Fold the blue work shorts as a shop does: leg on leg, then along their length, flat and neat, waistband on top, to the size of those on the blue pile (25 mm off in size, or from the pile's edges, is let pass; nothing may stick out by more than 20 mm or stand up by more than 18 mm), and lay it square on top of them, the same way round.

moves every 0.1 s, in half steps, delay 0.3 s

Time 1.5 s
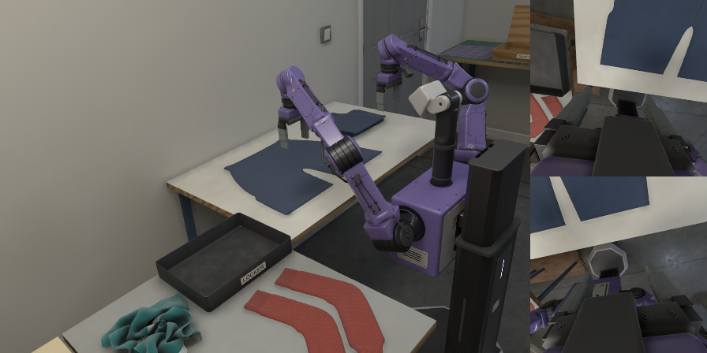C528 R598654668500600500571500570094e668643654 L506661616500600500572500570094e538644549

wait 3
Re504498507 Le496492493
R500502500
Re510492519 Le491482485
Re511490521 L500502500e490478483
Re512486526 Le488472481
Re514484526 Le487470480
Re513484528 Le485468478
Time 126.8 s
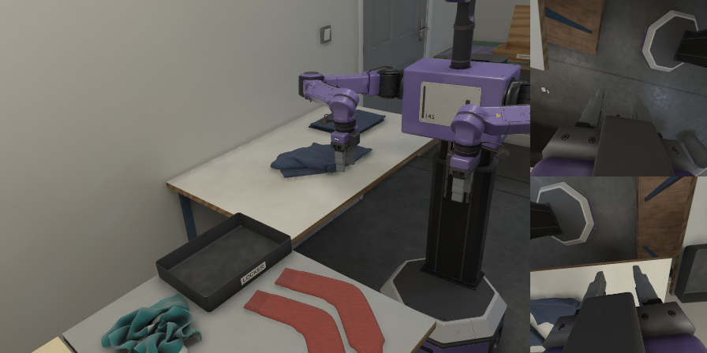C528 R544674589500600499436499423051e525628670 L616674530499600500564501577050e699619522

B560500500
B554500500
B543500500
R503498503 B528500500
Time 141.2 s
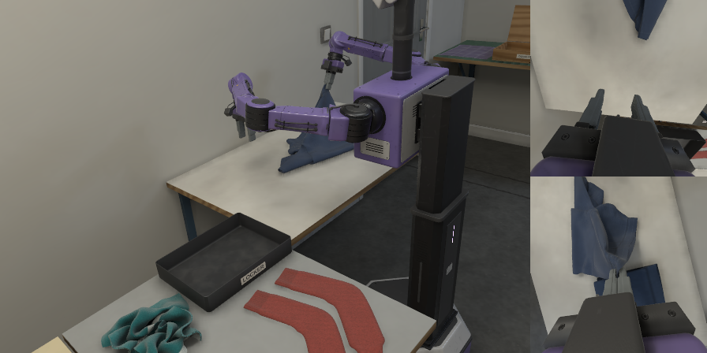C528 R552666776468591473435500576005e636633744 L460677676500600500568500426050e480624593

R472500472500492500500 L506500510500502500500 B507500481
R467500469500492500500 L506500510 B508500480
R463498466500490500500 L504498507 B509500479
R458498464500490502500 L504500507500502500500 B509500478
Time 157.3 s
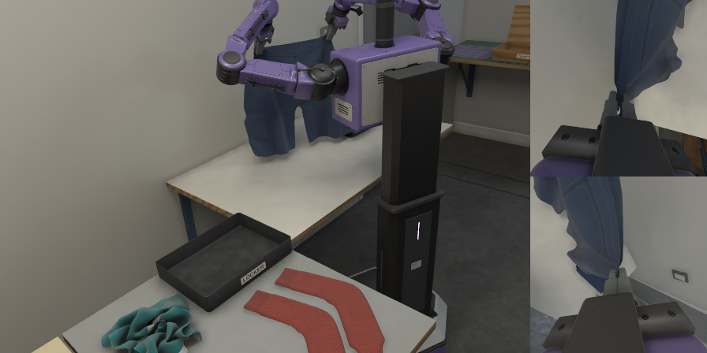C528 R553603756469582549467443575005e650581739 L478604724477582552533557425011e458592625

L502498499
hold
hold
hold
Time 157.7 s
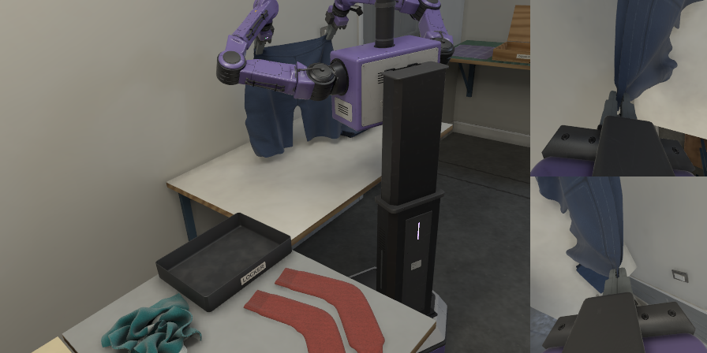C528 R553603756469582549467443575005e650581739 L478604724477582552533557425011e458592625

hold
hold
hold
hold
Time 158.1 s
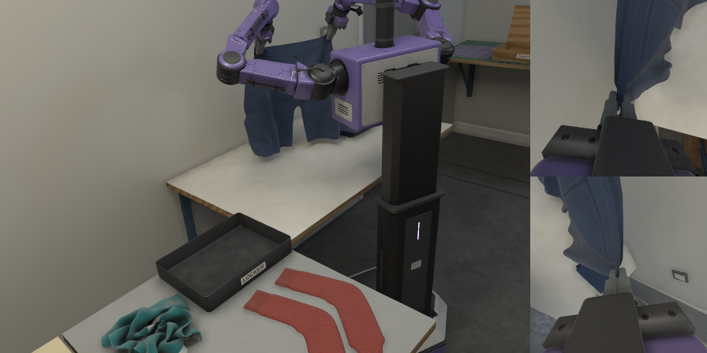C528 R553603756469582549467443575005e650581739 L478603723477582552533557425011e458592625

hold
hold
hold
hold
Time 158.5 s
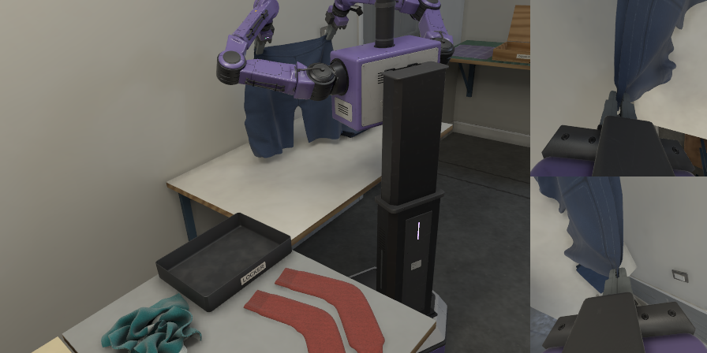C528 R553603756469582549467443575005e650581739 L478603724477582552533557425011e458592625

hold
hold
hold
hold
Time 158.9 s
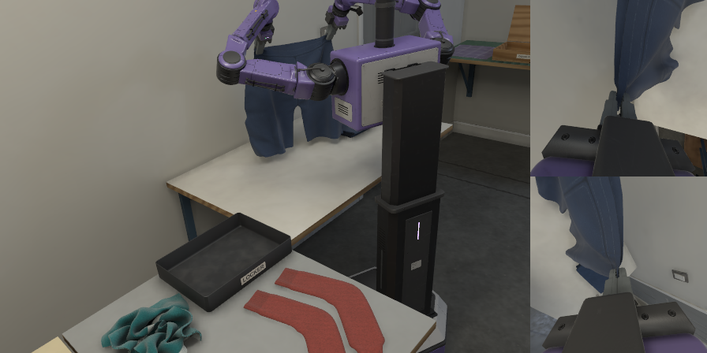C528 R553603756469582549467443575005e650581739 L478603724477582552533557425011e458592625

hold
hold
hold
hold
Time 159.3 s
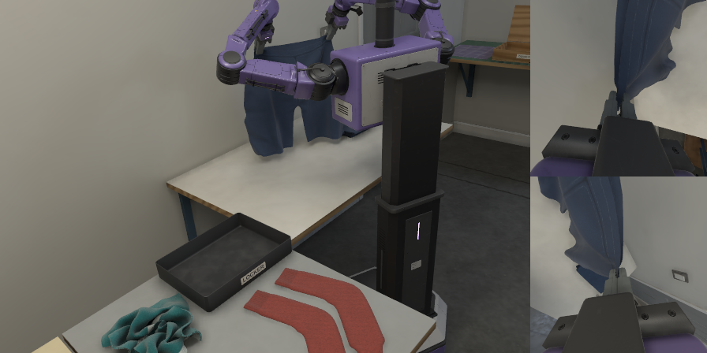C528 R553603756469582549467443575005e650581739 L478603724477582552533557425011e458592625

hold
hold
hold
hold
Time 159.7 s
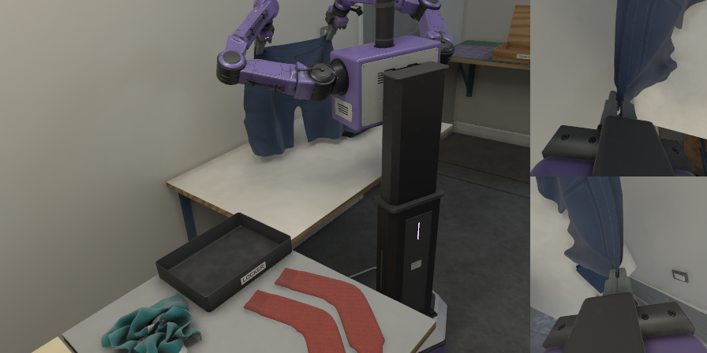C528 R553603756469582549467443575005e650581739 L478603724477582552533557425011e458592625

hold
hold
hold
hold
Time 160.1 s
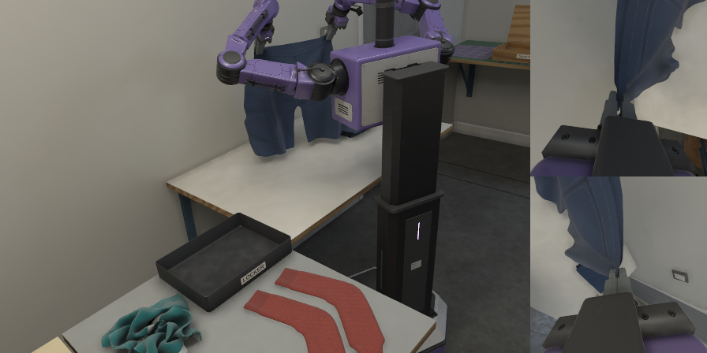C528 R553603756469582549467443575005e650581739 L478603724477582552533557425011e458592625

hold
hold
hold
hold
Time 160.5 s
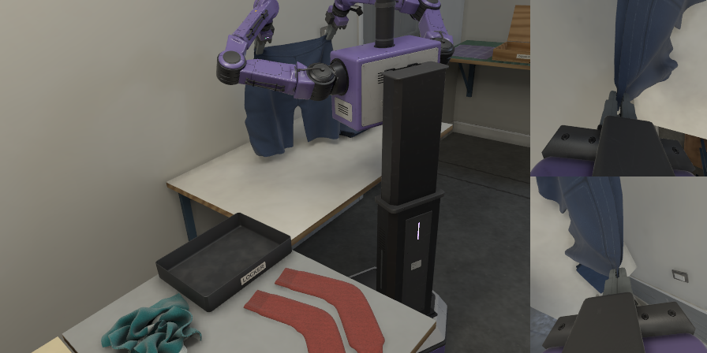C528 R553603756469582549467443575005e650581739 L478603724477582552533557425011e458592625

hold
hold
hold
hold
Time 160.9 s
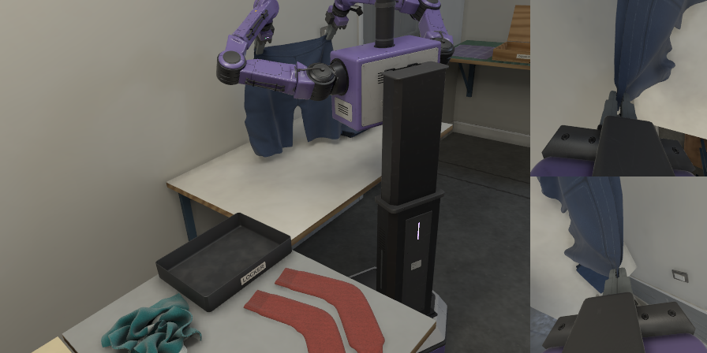C528 R553603756469582549467443575005e650581739 L478603724477582552533557425011e458592625

hold
hold
hold
hold
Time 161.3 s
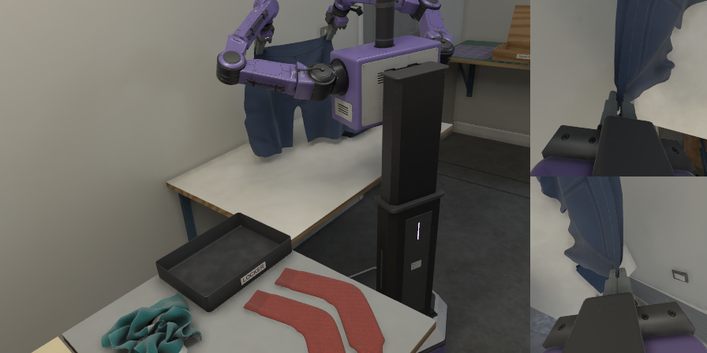C528 R553603756469582549467443575005e650581739 L478603724477582552533557425011e458592625

hold
hold
hold
hold
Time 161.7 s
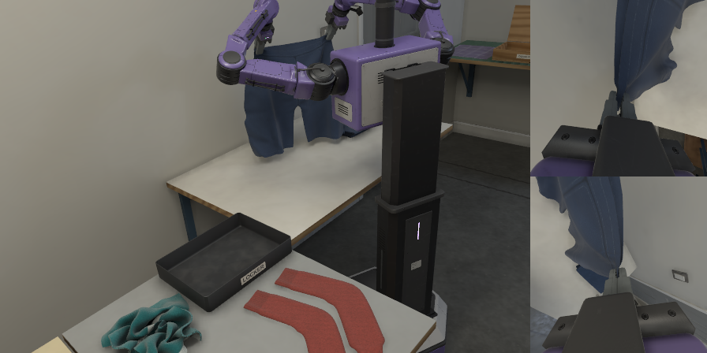C528 R553603756469582549467443575005e650581739 L478603724477582552533557425011e458592625

hold
hold
B499500502
B495500513
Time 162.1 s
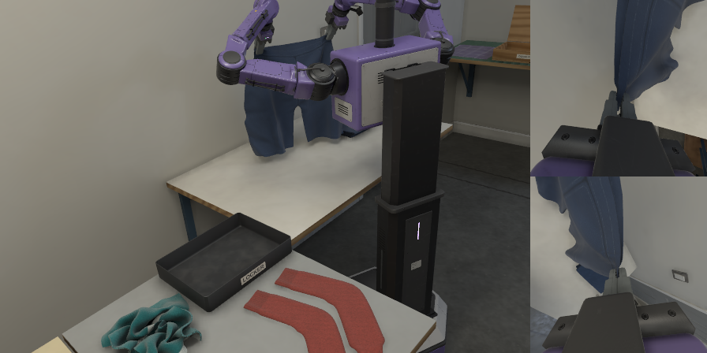C528 R553603756469582549467443575005e650581739 L478603724477582552533557425011e458592625

B490500530
R499496496 L498498493 B484499548
B479499561
R497494489 L497496487 B475498569
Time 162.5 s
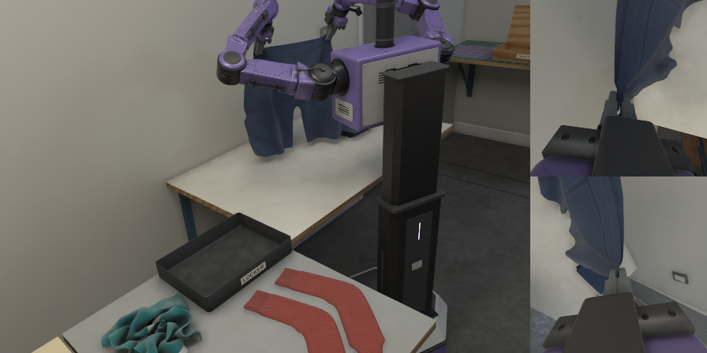C528 R551604755468582548465443574005e649581739 L477604721476582552534557425011e459592623

B475498571
R503498497 L503496497 B476498569
R503500503 B479499559
B483499547
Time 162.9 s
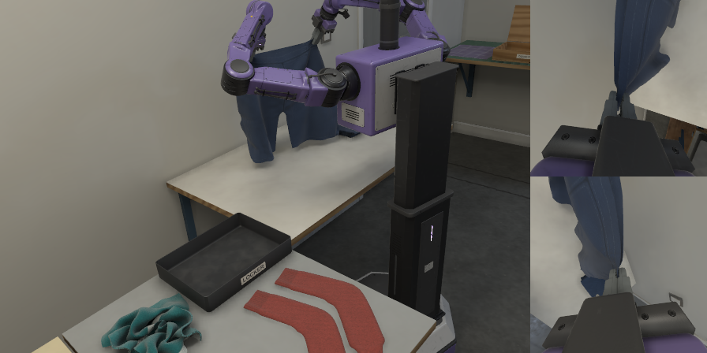C528 R533603737460582542453443567005e635581740 L467604690467582547547557433011e466592595

B489500531
L500500506
R502502507 L500502508
R502502509
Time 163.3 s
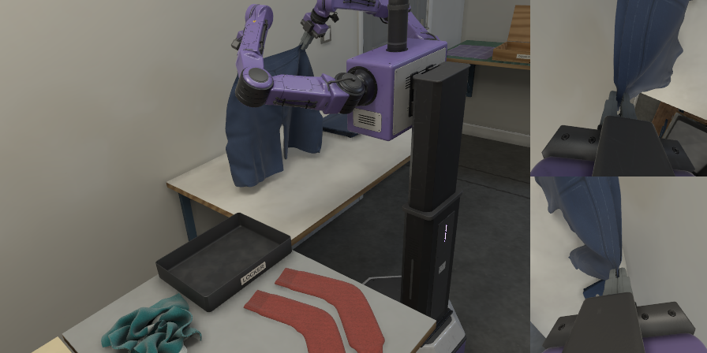C528 R523603720454581536444442559005e619581738 L463603664461582542556557441010e479592565

hold
hold
hold
hold
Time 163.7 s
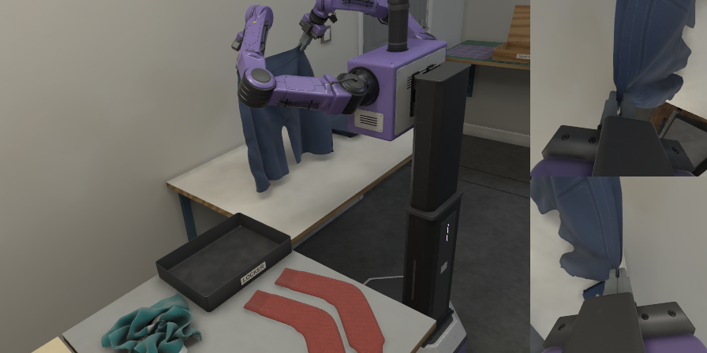C528 R521604718454582535442443558005e618581738 L463604661460582541558557442010e481592562

hold
hold
hold
hold
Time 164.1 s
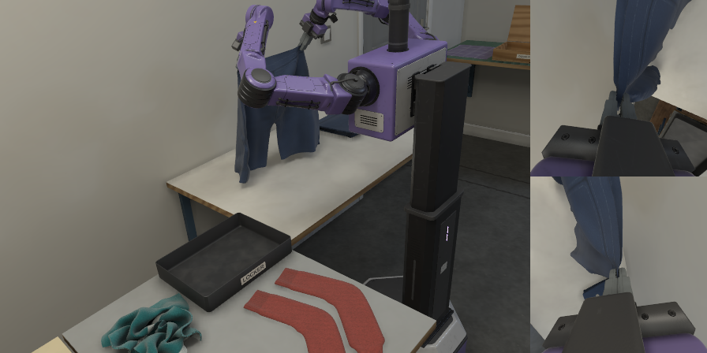C528 R521603718454582535442442558005e618581738 L463603660460582541558557442010e481592562

hold
hold
hold
hold
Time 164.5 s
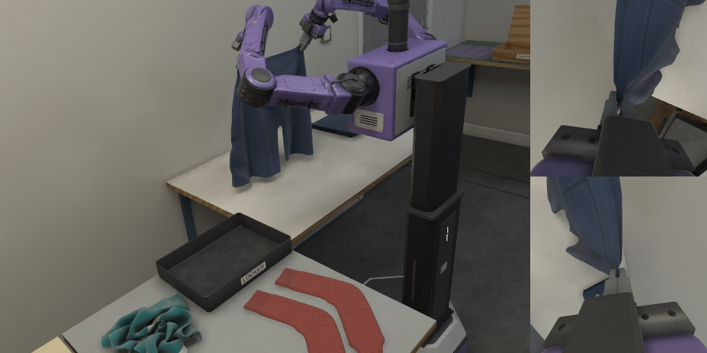C528 R521603718454582535442443558005e618581738 L463604661460582541558557442010e481592562

hold
hold
hold
hold
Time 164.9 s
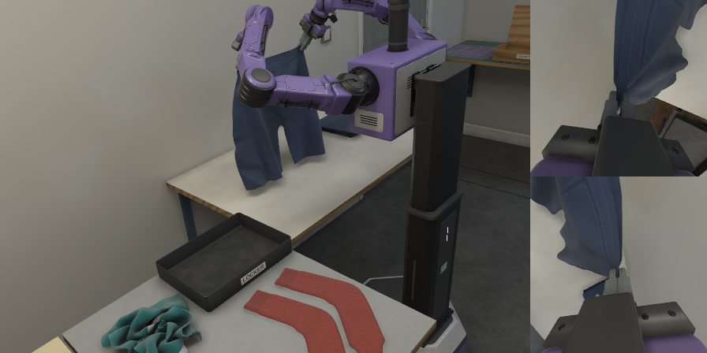C528 R521603718454582535442443558005e618581738 L463604661460582541558557442010e481592562

hold
hold
hold
hold
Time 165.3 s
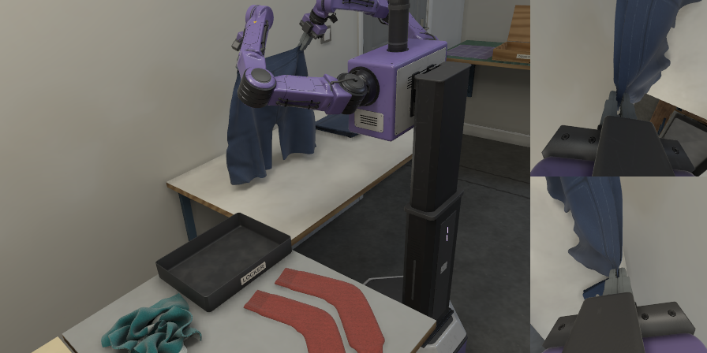C528 R521603718454582535442443558005e618581738 L463604661460582541558557442010e481592562

hold
hold
hold
hold
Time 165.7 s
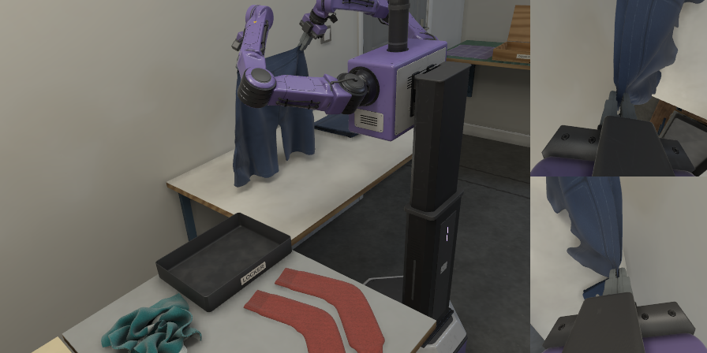C528 R521603718454582535442443558005e618581738 L463604661460582541558557442010e481592562

hold
hold
hold
hold
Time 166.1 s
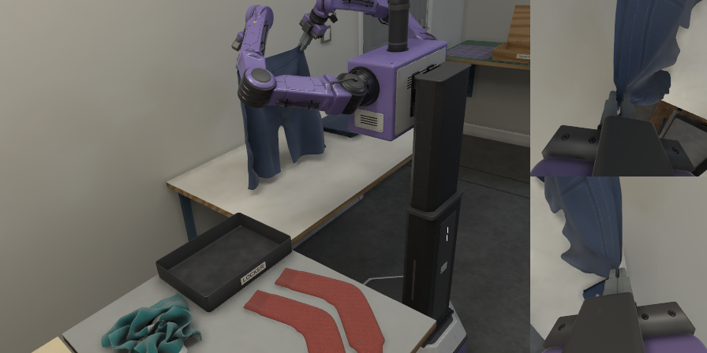C528 R521603718454582535442443558005e618581738 L463604661460582541558557442010e481592562

hold
hold
hold
hold
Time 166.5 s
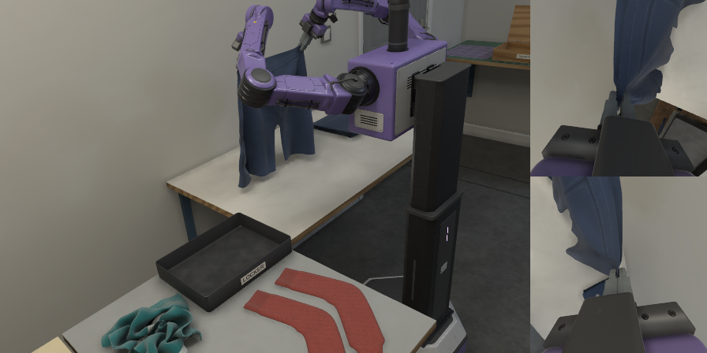C528 R521603718454582535442443558005e618581738 L463604661460582541558557442010e481592562

hold
hold
hold
hold
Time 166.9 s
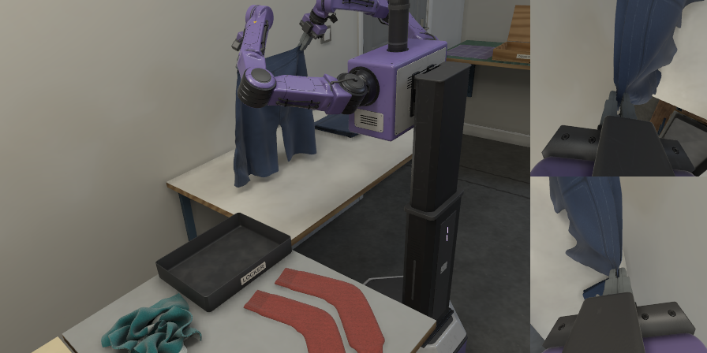C528 R521603718454582535442443558005e618581738 L463604661460582541558557442010e481592562

hold
hold
R493500513501500502500 L493500513501500502500
R485500525503500503500 L483500525503500503500
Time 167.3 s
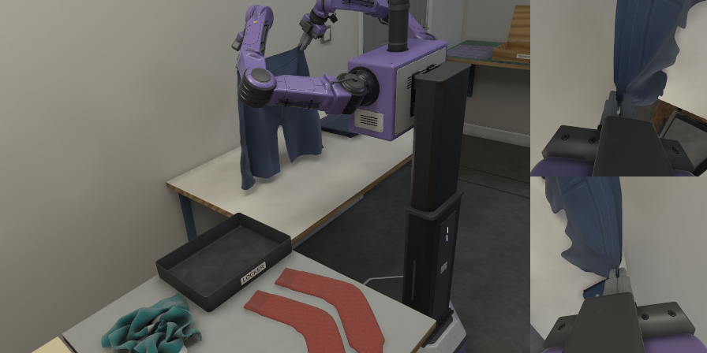C528 R521603718454582535442443558005e618581738 L463604661460582541558557442010e481592562

R477500542505500505500 L474502539505500505500
R471502550507500506500 L467502547507500506500
R467502558508500508500e492526508 L463502555508500508500
R463502563510500509500e489530510 L460500560508500508500
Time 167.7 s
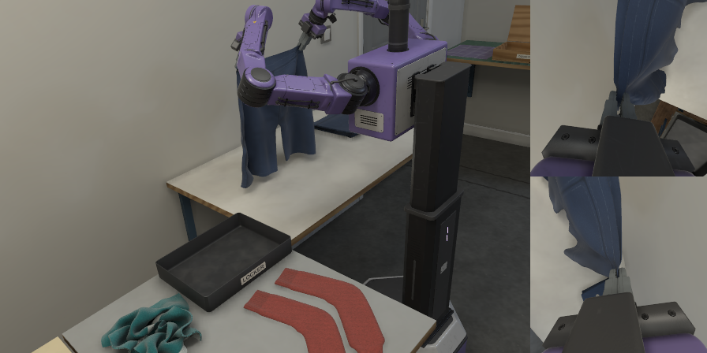C528 R520603720453581535443442558005e618582738 L462604663459581541557558442010e480592563

R460500566510500511500 L457500563510500511500
R457500572510500511500 L455500569510500511500
R456500575510500511500 L452500572512500511500
R453500579512500511500e484528504 L450500574512500511500e488506553
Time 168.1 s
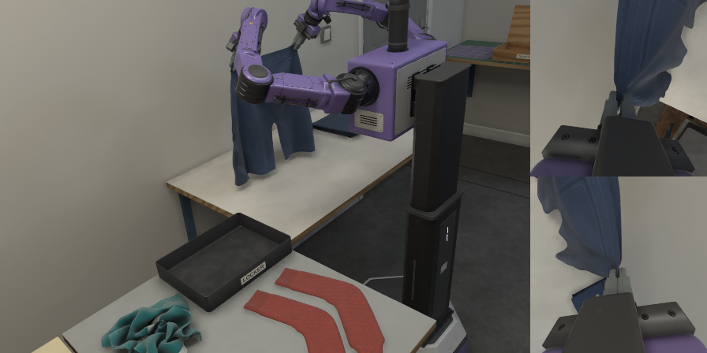C528 R515604729450578538445437555005e616585739 L456604671456578544555562444010e479591568

R452502581512500511500e483530504 L447500577512502511500
R452502583512500511500e479530503 L447500577512502511500
R450502582512500511500e479526501 L447500579512500511500
R450500582514500512500e478522498 L447500579513500514500
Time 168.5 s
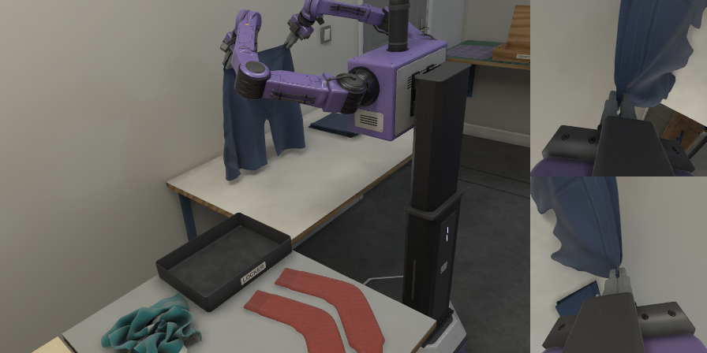C528 R507604741446573542448432552005e614589740 L448604683452573548552568448010e478591576

R452500583514500512500e474522497 L447498579513500514500
R452500581511500513500 L449500578513500514500
R453500579511500513500 L450498574512500511500
R456498575512500511500 L451500572512500511500
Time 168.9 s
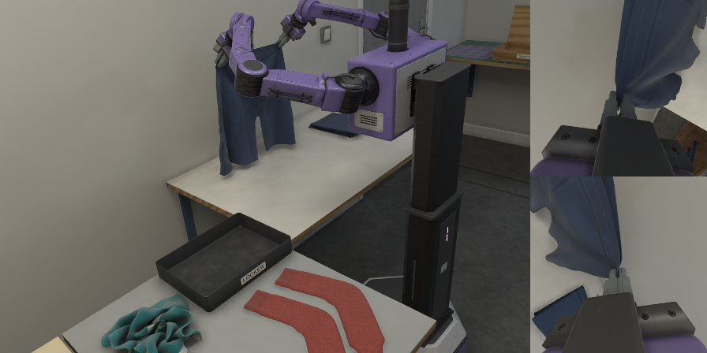C528 R499605754442567546452426548005e611593740 L440605695448568552548574452010e476592585

R457500572512500511500 L453498569512500511500
R460498568512500511500e470514490 L454500565510500511500e507512560
R463498563510502511500e470512488 L460498560510500509500
R467498558508502508500e471514486 L463498555508500508500
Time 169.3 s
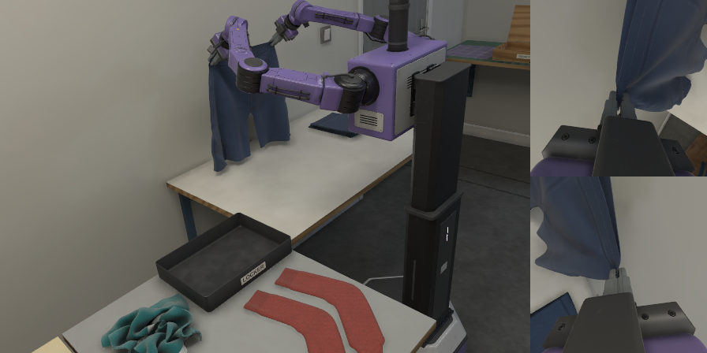C528 R492605767439561550457421544005e607596739 L431605707445561556543579456010e477593595

R470498552508502508500 L467498549508500508500
R474498543507500506500 L471496542506500508500
R484496529505500505500 L480498528505500505500
R492496515
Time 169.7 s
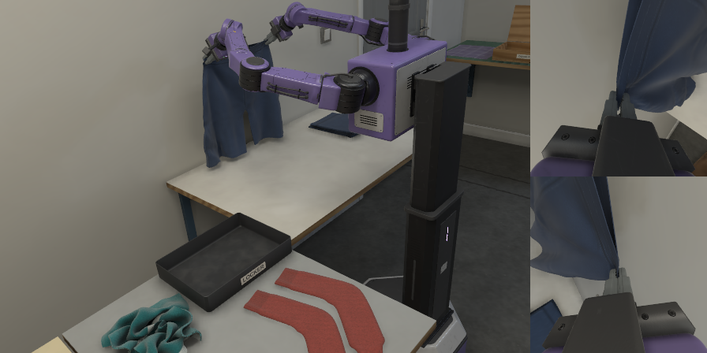C528 R486605777436556553461417540005e602598737 L425605717442556559539583460010e478594605

hold
L500496498
hold
hold
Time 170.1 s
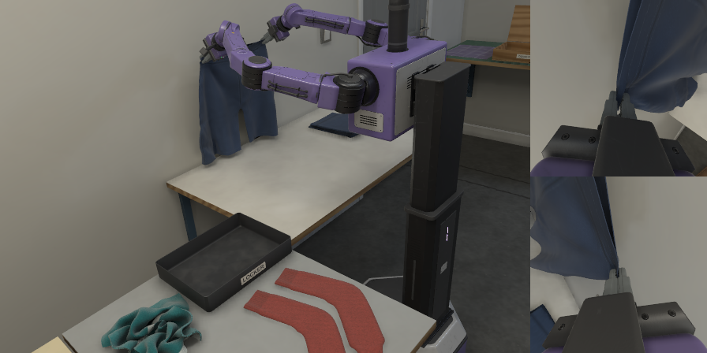C528 R483605781435553554462415538005e598598735 L422606722441553560537585462010e480595610

hold
hold
hold
hold
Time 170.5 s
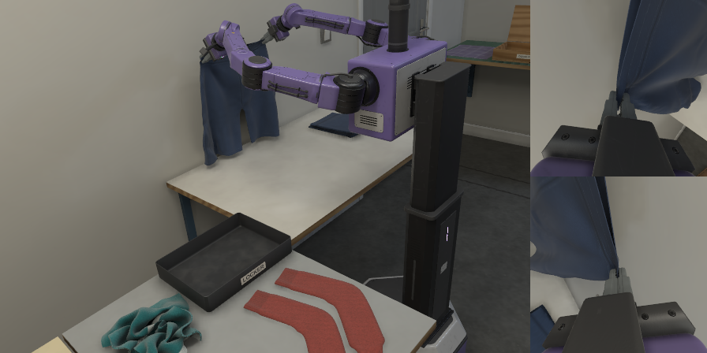C528 R483605781435553554463415538005e598598735 L422605722441553561537585462010e480595610

hold
hold
hold
R502500499 L500500498
